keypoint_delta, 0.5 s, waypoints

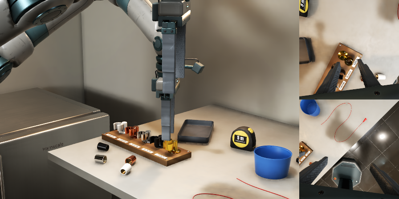R 51 244 1017, 0 100 0, -20 0 -98, 128. L 51 476 1338, 0 100 0, -20 0 -98, 52. Camera 559, 0 27 96, 100 0 0

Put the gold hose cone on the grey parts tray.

R500500500500500500500500500 L500516500504500515498500487
